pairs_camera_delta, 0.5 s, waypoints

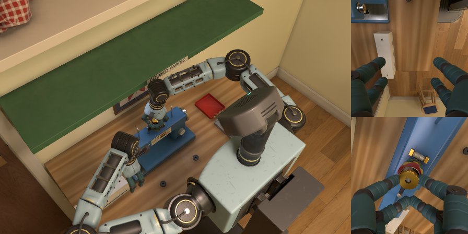R -92 24 1341, -13 54 83, 91 40 -12, 23, tips 18 -20 131, 19 18 130, -19 6 126, -19 -5 126. L -168 220 1136, -6 62 78, 65 62 -44, 72, tips 19 44 131, 19 -44 131, -19 -45 131, -19 44 131. Base. Camera 1349, 0 -58 -81

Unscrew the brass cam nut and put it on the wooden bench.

R: position x=+9 y=+2 z=+1 rotation rx=+3.3 ry=-15.6 rz=-28.4 grip=-15 thumb thumb_x=+0 thumb_y=+22 thumb_z=-10 index index_x=+0 index_y=-30 index_z=-15 middle middle_x=+0 middle_y=-16 middle_z=-9 ring ring_x=+0 ring_y=+15 ring_z=-9 | L: position x=-1 y=+0 z=+0 rotation rx=+0.1 ry=-0.2 rz=+0.1 grip=+1 index index_x=+0 index_y=+0 index_z=+0 middle middle_x=+0 middle_y=-1 middle_z=+0 ring ring_x=+0 ring_y=+0 ring_z=+0 | base forward=+0 left=+1 turn_left=+0.1
